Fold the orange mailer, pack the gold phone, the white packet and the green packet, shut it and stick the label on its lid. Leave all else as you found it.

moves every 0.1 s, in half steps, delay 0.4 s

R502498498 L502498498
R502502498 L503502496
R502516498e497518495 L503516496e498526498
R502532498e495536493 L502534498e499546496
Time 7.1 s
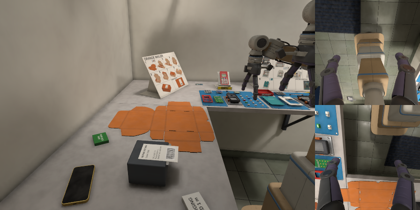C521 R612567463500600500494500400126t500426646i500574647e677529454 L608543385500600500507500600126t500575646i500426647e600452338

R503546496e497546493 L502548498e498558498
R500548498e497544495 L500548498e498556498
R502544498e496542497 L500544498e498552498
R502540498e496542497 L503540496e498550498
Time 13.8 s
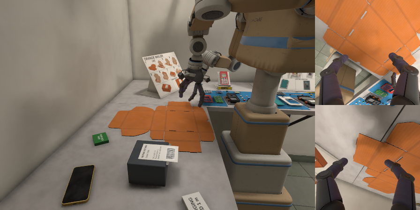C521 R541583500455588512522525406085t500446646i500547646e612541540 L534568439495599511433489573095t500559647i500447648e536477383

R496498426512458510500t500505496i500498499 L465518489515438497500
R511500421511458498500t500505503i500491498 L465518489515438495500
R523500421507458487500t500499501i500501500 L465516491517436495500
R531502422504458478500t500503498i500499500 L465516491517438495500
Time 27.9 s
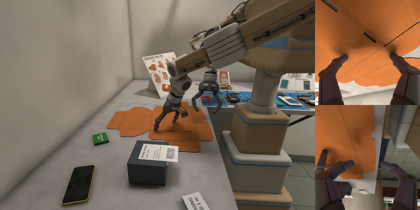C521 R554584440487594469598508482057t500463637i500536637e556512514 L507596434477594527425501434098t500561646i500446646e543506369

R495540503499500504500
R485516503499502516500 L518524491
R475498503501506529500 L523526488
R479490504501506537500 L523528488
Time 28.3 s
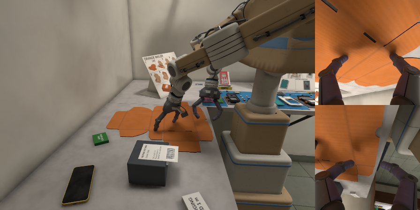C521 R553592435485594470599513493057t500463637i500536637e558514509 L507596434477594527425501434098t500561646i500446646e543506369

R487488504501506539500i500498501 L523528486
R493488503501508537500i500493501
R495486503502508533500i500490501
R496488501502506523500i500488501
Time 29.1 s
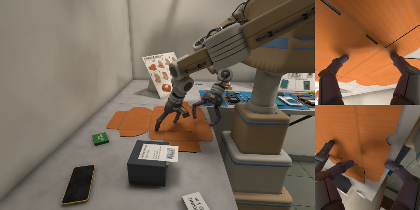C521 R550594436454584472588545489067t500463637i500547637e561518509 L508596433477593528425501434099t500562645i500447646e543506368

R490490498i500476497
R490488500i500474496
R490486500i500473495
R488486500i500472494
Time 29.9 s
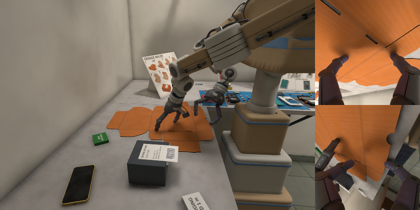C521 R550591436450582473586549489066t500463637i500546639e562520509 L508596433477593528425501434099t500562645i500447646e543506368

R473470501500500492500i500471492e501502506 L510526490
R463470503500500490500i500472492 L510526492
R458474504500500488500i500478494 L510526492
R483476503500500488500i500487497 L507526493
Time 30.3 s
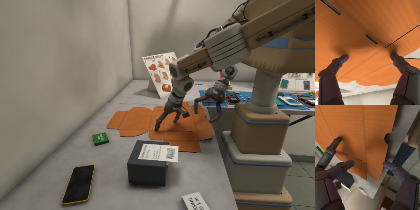C521 R550588436450582472587549489062t500462637i500541637e563521510 L508596433477593528425501434099t500562645i500446646e543506368

R515480505500500492500i500495499e496494491
R543512522500500500500i500505503e507510516 L507522495
R554544539501500506500i500518506 L507520497
R539536532t500501499i500520505
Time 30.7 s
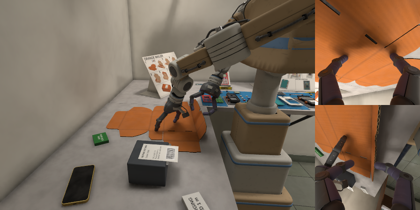C521 R545583436458586472591540489041t500462637i500521633e563521511 L508596433477593527425501434099t500561645i500445646e543506368

R516512513i500516503
L507520497
hold
hold
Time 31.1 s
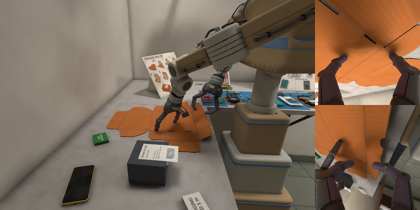C521 R552586441459587472591539490042t500462637i500521634e564522514 L508596433477594527425500434099t500560646i500444646e543506369

hold
R500498502
R499498504
hold
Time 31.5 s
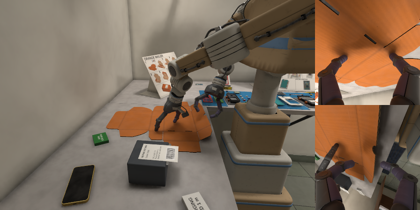C521 R553588442459587472591540490056t500463636i500537637e565523516 L508596433477594526425500434099t500560646i500444646e543506369

hold
hold
R503512525
R503524551
R502528565
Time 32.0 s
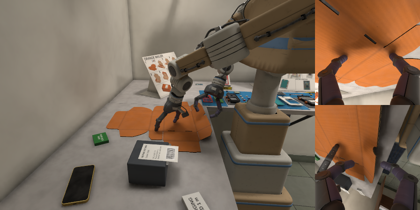C521 R553588443459587472591540489057t500463636i500537637e565523516 L508596433477594526425500434099t500560646i500444646e543506369

R499526561
R487516538
R473502513
R469486504
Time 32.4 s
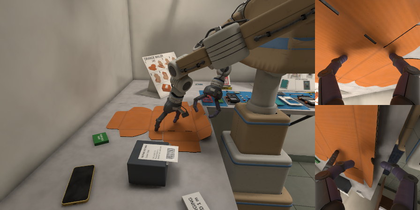C521 R553591449459587472591540489057t500463636i500537637e564521522 L508596433477594526425500434099t500560646i500444646e543506369

R473474501
R473466501
R469464500e484478499
R463466501
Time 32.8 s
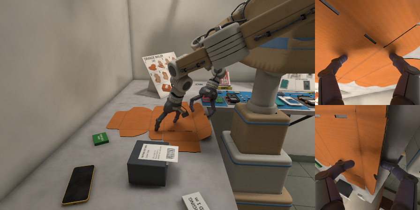C521 R550594456459587472591540490057t500463636i500537637e562516530 L508596433478594526425500434099t500560646i500444646e543506369

R459474500i500497499
R455484502i500495499
R451492501500502502500t500499501i500492499
R451502503i500490499
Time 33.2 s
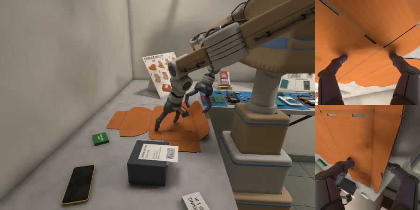C521 R543587456459587472591540490060t500463636i500540638e560513531 L508596433478594526425500434099t500560646i500444646e543506369

R455510504i500490500
R459518502i500490500
R461526503
R469532502i500490500
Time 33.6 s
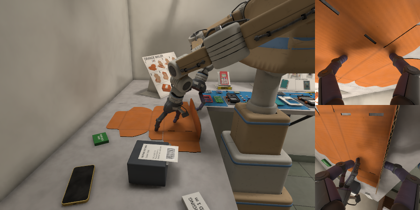C521 R535585457459587472591540489062t500463637i500542637e558509531 L508596433478594526425500434099t500560646i500444646e543506369

R471534503
R477528504i500491503 L509520498
R478518506t500499502i500496512
R483502513498508502500t500491509i500502518 L507520495496502499500
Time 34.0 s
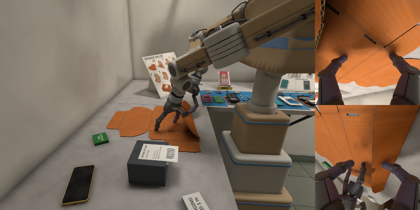C521 R527589457460587471592539489060t500462637i500539635e557509531 L508596433477594527425500434099t500560646i500445646e543506369

R488484522494516497500i500503519
R496468532491522492500t500493506i500505515
R505454538488526490500i500502507
R513442537485528485500e504472543 L509520498
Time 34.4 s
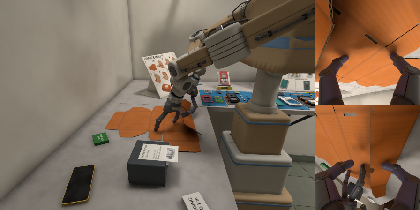C521 R527590457462588471592537489060t500461638i500538634e558509530 L508596433477594527425501434098t500562646i500446646e543506369

R520440534485530483500i500496500
R523452529487530481500t500499500i500497499
R526468523488528479500i500498498
R529478520486528479500i500502496
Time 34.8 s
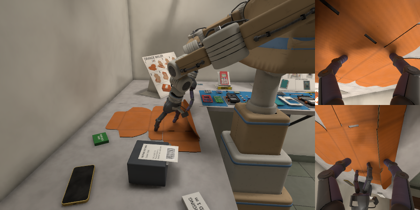C521 R526581463465589469592526471078t500453646i500548652e558506537 L507596433477594526425501434099t500560646i500445646e543506369

R530486516488528479500i500503496
R530492514488528479500i500504497
R530494512488528479500
R532494514488528477500
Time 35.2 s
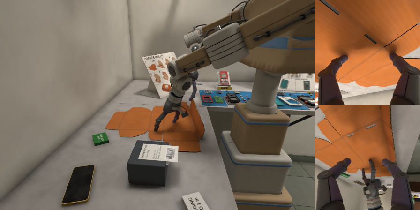C521 R531572469471590467586509450075t500452646i500544651e559501544 L507596433477594526425501434099t500560646i500445646e543506369

R530494514488528477500
R530496514486528479500
R530496514488528479500
R532496514488528479500
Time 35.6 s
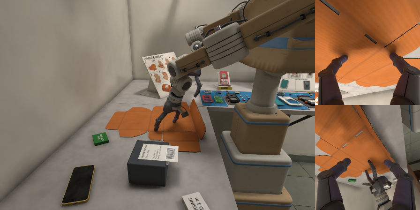C521 R538571472478591464573491433078t500452646i500547647e562501549 L508596433477594526425501434099t500561646i500445646e543506369

R530494514488528479500
R530494512486528479500
R530496512488526479500
R526496511489524482500
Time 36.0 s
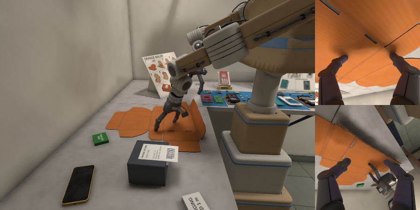C521 R544570475484590459555474420079t500452646i500548647e567502555 L508596433478594526425501434099t500561646i500445646e543506369

R522496510489522484500
R519496508492516486500
R515496505494512491500
R508498501497506495500
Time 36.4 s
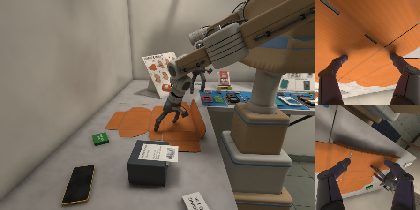C521 R551569478489588454532460415079t500452646i500548647e572503561 L508596433478594526425501434099t500561646i500445646e543506369

hold
hold
hold
hold
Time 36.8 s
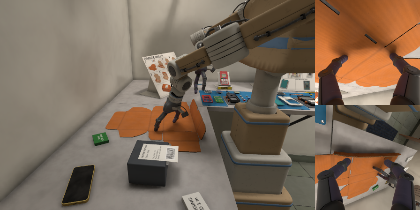C521 R554569480491586450519452414079t500452646i500548647e577503565 L508596433478594526425501434099t500561646i500445646e543506369

hold
R501498496
hold
R502498498
hold
R502502500
R504522501
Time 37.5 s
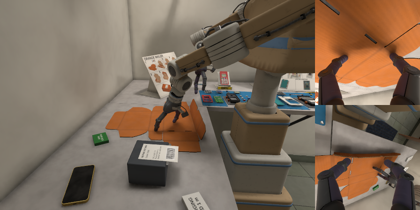C521 R554569480491586450519452414079t500452646i500548647e577503565 L508596433478594526425501434099t500561646i500445646e543506369

R506544501
R507554503500498500500e514522499
R503552505
R483530505500496500500
R461510503502494502500
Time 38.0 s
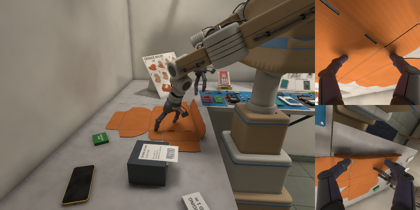C521 R555572480491586450519452414079t500452646i500548647e578504565 L508596433478594526425501434099t500561646i500445646e543506369

R454500497501490504500
R457498492501488506500
R464498485501488506500
R466498477501486506500
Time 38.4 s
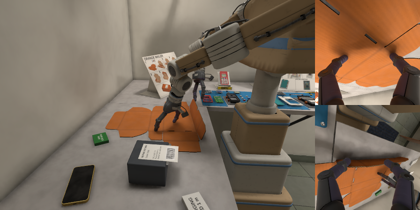C521 R553581481493586450521452415079t500452646i500548647e580508564 L508596433478594526425501434099t500561646i500445646e543506369

R474498467501484506500
R481498460502484509500
R492500456502482509500
R502500456501482506500
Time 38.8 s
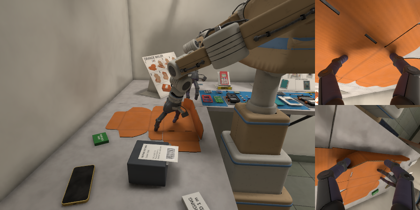C521 R544582479493586450530454416079t500451646i500548647e575508560 L508596433478594526425501434099t500561646i500445646e543506369

R510500457499482504500
R516498458499482504500t500501500
R525498464499484504500
R530498469500484502500
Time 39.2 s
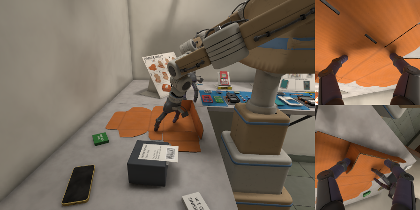C521 R540582471495587450543457421080t500451646i500548647e569508553 L508596433478594526425501434099t500561646i500445646e543506369

R522498482t500502500
R507492493
R498464502500502500500
R486438510502506500500t500501500i500495498
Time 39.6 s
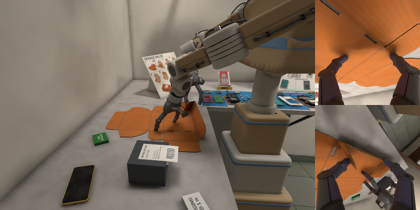C521 R544582463499586450553458427080t500451646i500548647e565510547 L508596433477594526425501434099t500561646i500445646e543506369

R458452518508516501500t500502500i500492497
R430482527514528501500t500507500i500491500e476466487
R418508537516534503500t500510500i500491501
R416520547517534507500t500510500i500491501
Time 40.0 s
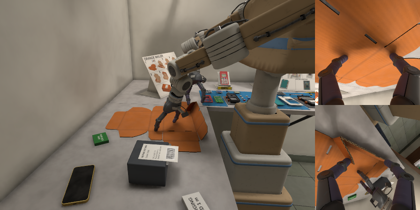C521 R545577462500586450555458428079t500452646i500548647e564509546 L508596433477594526425501434099t500561646i500445646e543506369

R420528556517534509500t500508498i500490499
R421532560515534509500t500499493i500503493
R421536560515536509500t500497493i500505493
R424536557514534511500t500498494i500506494
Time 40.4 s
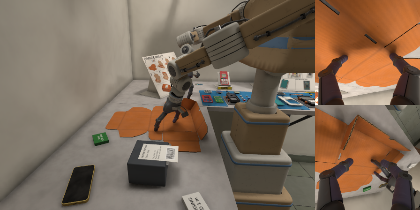C521 R530575469489591459539466415061t500460646i500537646e560502545 L508596433477594526425501434099t500561646i500445646e543506369

R429532552512532510500t500506499i500492499
R439526545511528508500t500518496i500476494
R453522536509522506500t500500499i500501500
R467516524507516505500t500501501i500496497
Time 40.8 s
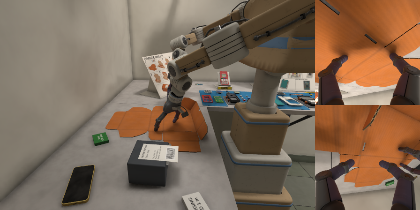C521 R512582482475593474518478404057t500462640i500536640e559503543 L508596433478594526425501434099t500561646i500445646e543506369

R481508513t500490502i500508493
R495500505t500494499i500509499
hold
hold
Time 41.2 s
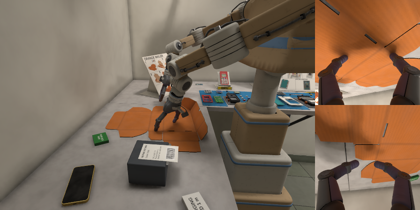C521 R500588491467593485501485401038t500470637i500525638e558504539 L508596433477594526425501434099t500561646i500445646e543506369

R503520496
R501540492502500502500
R501542492
R501532494498500502500
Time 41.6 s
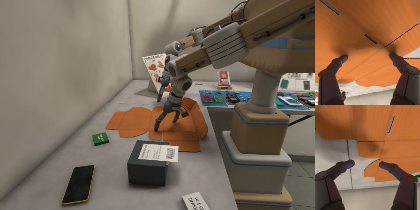C521 R498589492466593487499486401055t500463637i500535636e558505538 L508596433477594526425501434099t500561646i500445646e543506369

R503516486484498501500 L508522500
R502498478471496503500 L507522503498504500500
R503492482463494503500
R504490491461492503500t500501501 L507522505
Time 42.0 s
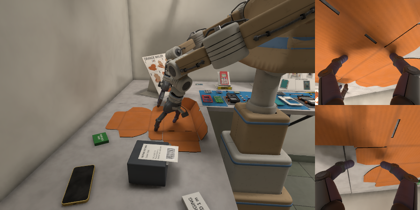C521 R498596491465593488499486401057t500462637i500536637e559508535 L508596433477594526425501434099t500561646i500445646e543506369

R503490494463492501500t500504501
R503488494467494502500t500505501
R503490493477496502500t500507501
R502490490486496501500t500508500
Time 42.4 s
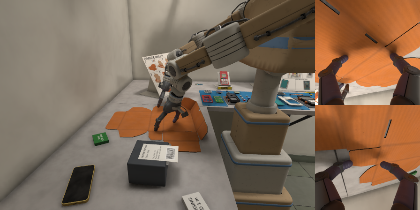C521 R498596488465588469502468405061t500459636i500537637e562510540 L508596433478594527424501435098t500562646i500447645e543506370

R502490488t500509500
R500490488t500511499
R500490488
R500488488t500513498
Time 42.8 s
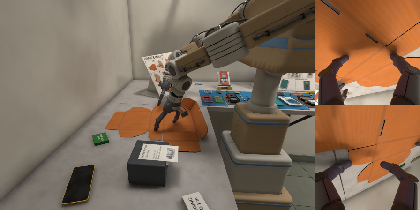C521 R499593489465581453505452412062t500457637i500537637e566511546 L508596434478594527423501436098t500562646i500447645e543506370

R500486488t500514497
R500484488t500515497
R501484486t500515497e495492503
R501484484t500515497
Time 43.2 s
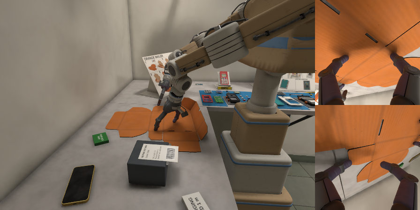C521 R499593489466581452505451413063t500457638i500537637e566511546 L508596434478594527423501436098t500562646i500447645e543506370

R501482482
R502478480t500514496 L506522499
R501472474502500500500
R500470465508500500500t500513497 L507522497
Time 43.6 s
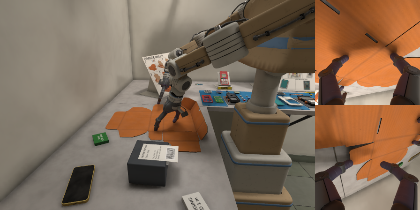C521 R499590489465581452505451413060t500460638i500537637e566510548 L508596434478594527423501436098t500562646i500447645e543506370

R500472455511502498500
R502476458513502498500t500506500
R503478482513502498500t500500502 L507524495498498500500
R503484515511502498500t500497502 L509524494
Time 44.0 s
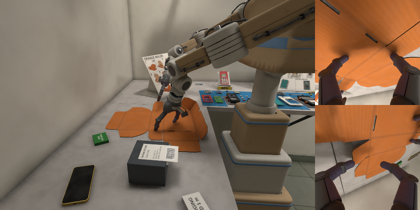C521 R498586488465582455505454411054t500466635i500537637e565508549 L508596434478594527423501436098t500562646i500447645e543506370

R502516541508502500500t500495501 L509522494
R503552547508502500500t500493501 L509520494
R504568533t500493501
R502564511502500500500t500494501
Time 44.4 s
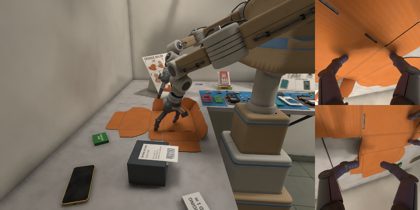C521 R498581483465586464503462407047t500473635i500537637e561505545 L507596433478594527424500436098t500561646i500446645e543506369

R501536484
R501508464
R503482462
R504466466
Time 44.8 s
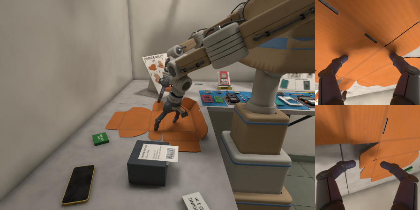C521 R499592491465588468502466406054t500465636i500537637e563508545 L507596433478594527424500436098t500560646i500446646e543506369

R502460470
R500460467
R499466461e481484480
R500474455e481486472
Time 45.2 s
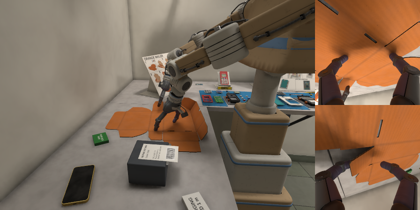C521 R499593485465588468502466406057t500463636i500537637e562510541 L507596433478594527424500436098t500560646i500446646e543506369

R501484453
R501494451
R499502453
R500510455
